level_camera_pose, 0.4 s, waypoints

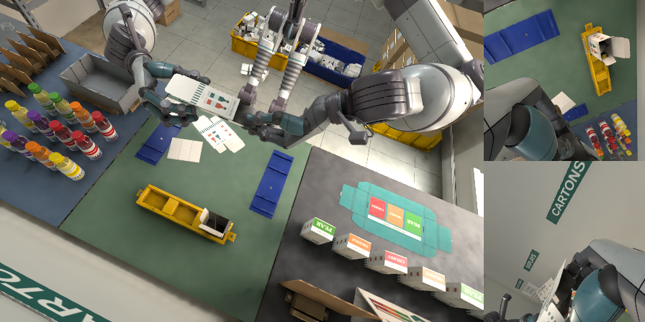R -56 386 354, 98 -2 -22, -22 1 -98, 71, tips 21 12 154, 30 104 154, 6 103 155. L 71 412 315, -98 6 21, -6 -100 1, 0, tips 22 -48 153, 30 -63 155, 6 -65 154. Base. Camera 711, 11 88 46, 99 -12 0
R486596339598498478478501402071t500500500i500500500m500500500 L518603329402506521494400501000t500500500i500500500m500500500 B500500500

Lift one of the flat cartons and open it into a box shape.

R486596340598498478478498402071t501500500i500499501 Lt503484494i499510496m500506497
